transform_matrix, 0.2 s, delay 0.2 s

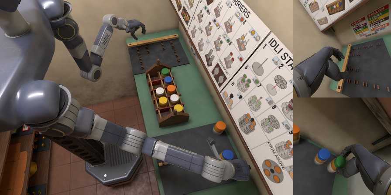R 649 -424 121, 14 -2 -99, 98 -11 14, 40, tips 15 20 124, 24 75 125, 6 75 125, -10 41 58, -21 40 52. L 426 456 191, 26 5 -96, -85 -47 -25, 45, tips 15 -17 124, 24 -77 125, 6 -77 125, -10 -41 66, -22 -39 59. Base. Camera 308 -485 944, 6 52 -85, 97 -22 -6
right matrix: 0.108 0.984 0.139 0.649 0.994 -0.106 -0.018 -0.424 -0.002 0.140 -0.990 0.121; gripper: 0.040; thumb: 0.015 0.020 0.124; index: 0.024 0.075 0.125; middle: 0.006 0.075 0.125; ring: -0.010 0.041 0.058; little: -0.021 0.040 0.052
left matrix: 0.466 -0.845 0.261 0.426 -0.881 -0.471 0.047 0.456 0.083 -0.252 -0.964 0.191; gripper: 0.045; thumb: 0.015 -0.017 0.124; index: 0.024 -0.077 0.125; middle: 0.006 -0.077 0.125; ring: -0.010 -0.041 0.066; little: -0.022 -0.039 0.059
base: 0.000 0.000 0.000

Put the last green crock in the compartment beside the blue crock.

right matrix: 0.098 0.986 0.138 0.578 0.995 -0.097 -0.014 -0.381 0.000 0.138 -0.990 0.166; gripper: 0.025; thumb: 0.016 0.033 0.122; index: 0.023 0.070 0.124; middle: 0.006 0.069 0.124; ring: -0.010 0.044 0.056; little: -0.021 0.042 0.051
left matrix: 0.467 -0.845 0.262 0.425 -0.880 -0.472 0.046 0.456 0.084 -0.252 -0.964 0.192; ring: -0.010 -0.041 0.067; little: -0.022 -0.039 0.060
